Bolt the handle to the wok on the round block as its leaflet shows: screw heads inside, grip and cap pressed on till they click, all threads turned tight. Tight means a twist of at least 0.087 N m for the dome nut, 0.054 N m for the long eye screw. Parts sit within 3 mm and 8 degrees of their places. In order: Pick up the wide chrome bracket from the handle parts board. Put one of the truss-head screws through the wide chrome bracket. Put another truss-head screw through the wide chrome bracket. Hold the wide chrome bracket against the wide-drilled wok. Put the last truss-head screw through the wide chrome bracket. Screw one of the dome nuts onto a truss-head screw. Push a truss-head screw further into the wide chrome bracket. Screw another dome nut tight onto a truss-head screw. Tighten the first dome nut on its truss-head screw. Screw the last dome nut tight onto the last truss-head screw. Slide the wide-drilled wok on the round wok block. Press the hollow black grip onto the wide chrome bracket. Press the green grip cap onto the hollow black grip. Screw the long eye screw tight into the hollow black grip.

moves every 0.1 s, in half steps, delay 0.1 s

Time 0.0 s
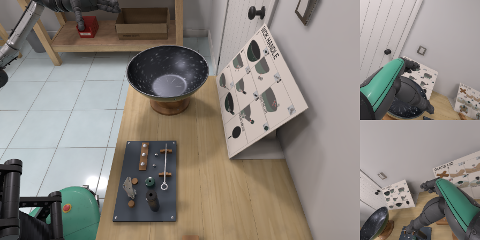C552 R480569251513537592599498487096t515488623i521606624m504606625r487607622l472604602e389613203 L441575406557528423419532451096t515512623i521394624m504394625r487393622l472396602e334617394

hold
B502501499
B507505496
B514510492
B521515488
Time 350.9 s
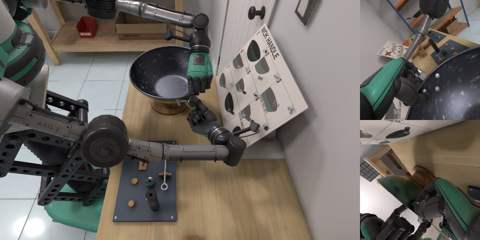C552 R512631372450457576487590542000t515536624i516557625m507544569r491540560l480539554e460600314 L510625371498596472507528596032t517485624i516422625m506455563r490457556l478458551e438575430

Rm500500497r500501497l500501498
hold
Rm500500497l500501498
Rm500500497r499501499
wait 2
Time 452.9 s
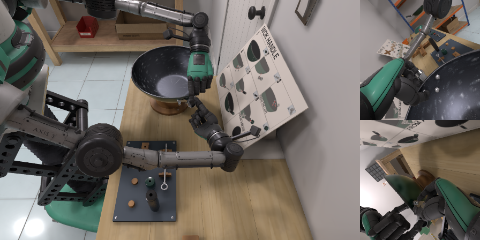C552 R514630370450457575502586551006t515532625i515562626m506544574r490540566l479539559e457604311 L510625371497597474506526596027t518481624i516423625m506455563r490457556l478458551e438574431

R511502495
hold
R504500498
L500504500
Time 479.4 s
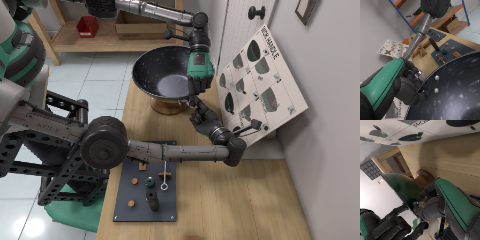C552 R513630373443462572506586550004t515533625i516561625m506543574r490540566l478539559e460600314 L510625371498597474506526596027t517481624i515423625m506455563r490457556l478458551e438574432

R503498501508494474500
R503496501508494474500 Li502513499
R503498501505496473500
R503498501505496473500
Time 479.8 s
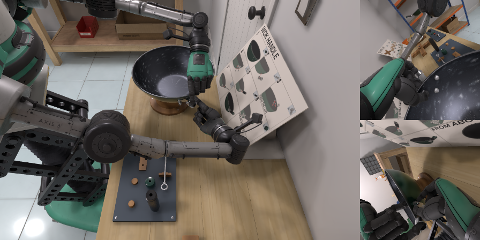C552 R514630373433470568519581555004t515533625i516561625m506543574r490540566l478539559e461598316 L510625371498597474506526596027t517481624i514423625m506455563r490457556l478458551e438574432

R501498502505496478500
R501498502504498485500
hold
R502498499501500497500
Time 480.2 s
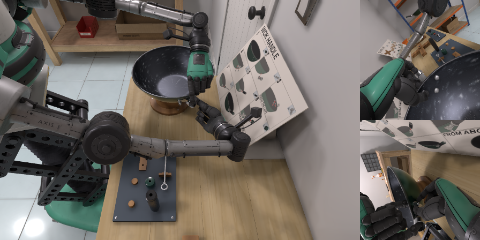C552 R514630373429476566528577557004t515533625i516561625m506543574r490540566l478539559e461599315 L510625371498597474506526596027t517480624i515423625m506455563r490457556l478458551e438574432

hold
R500500500
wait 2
Li503514498
hold
Rt500502500i500499500
Rt500506500i500495500
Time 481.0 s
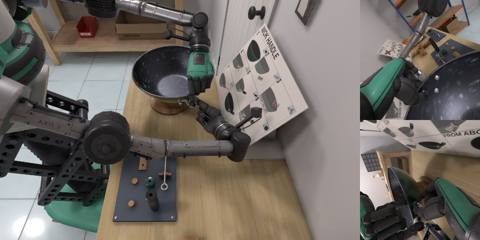C552 R514630373429476566528577557004t515533625i516561625m506543574r490540566l478539559e461598315 L510625371498597474506526596027t517481624i515423625m506455563r490457556l478458551e438574432

hold
Rt500501500i501495500
Rt500504499i500497499
Rt501510497i502492497m500500498r500500499l500501499
Rt501516495i502487495m500500497r500500497l501500497
Rt502518493i503485494m500500497l501501497
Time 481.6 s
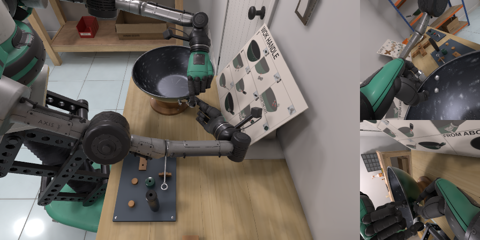C552 R514630373429476566528577557000t515536625i516556625m506543573r490540565l478539559e461598315 L510625371498597474506526596027t517481624i515423625m506455563r490457556l478458551e438574432

Rt502518493i502485494m500500497r500500497
Rm500500497r500500497l501501498
Rt502517494m500500497l500500498
Rm500500497r500500497l500500498
Lt496486497
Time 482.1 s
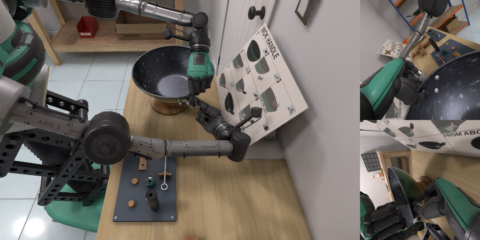C552 R514630373429476566528577557000t515537624i516556625m507544569r490540561l479540555e461598315 L510625371498597474506526596027t517481624i515423625m506455563r490457556l478458551e438574432

Rm500500497r500501497l500501498
hold
Rm500500497r500501498l500501498
hold
Rm500501498r499501498l500501499
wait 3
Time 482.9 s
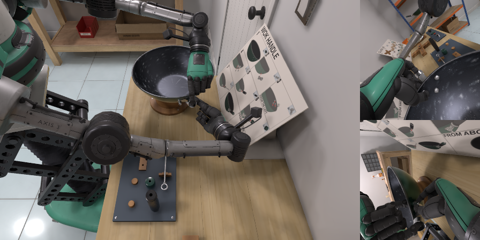C552 R514630373429476566528577557000t515537624i516556625m507545563r490543556l478542551e461598315 L510625371498597474506526596027t517481624i515423625m506455563r490457556l478458551e438574432

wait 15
Rt503520493i503482493r500501500
Rt504526489i504477489
Ri505476489m500500499
Rt505527489
hold
hold
R500500500497500508500t504527488
R498500501496502515500
R498502501494502520500
R498502501496502520500
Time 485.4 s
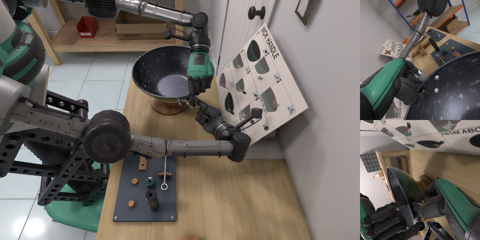C552 R514630373430474567524579556000t514537625i516556625m507545563r490543556l478542551e461598316 L510625371498597474506526596027t517481624i515423625m506455563r490457556l478458551e438574432

R498500501497502512500 Lt496485497
hold
R500500500
hold
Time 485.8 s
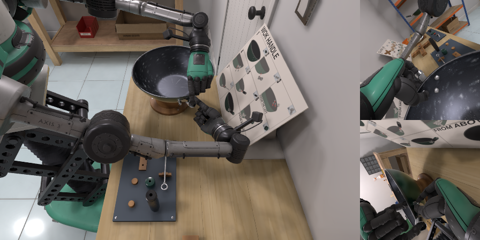C552 R514630373434469569518582554000t514537624i516556625m507545563r490543556l478542551e461598316 L510625371498597474506526596027t517481624i515423625m506455563r490457556l478458551e438574432

hold
hold
R498500501498502510500t507527489
R497502499496506520500
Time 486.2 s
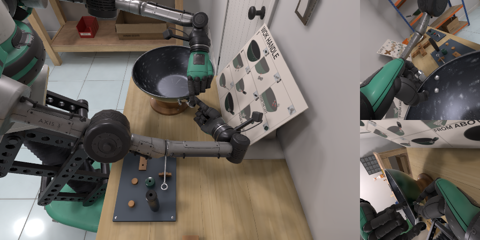C552 R514630373434469569517582554000t514537624i516556625m507545563r490543556l478542551e461598316 L510625371498597474506526596027t517481624i515423625m506455563r490457556l478458551e438574432

R497502499496508524500
R497502499495508522500
R497500499496506515500
hold
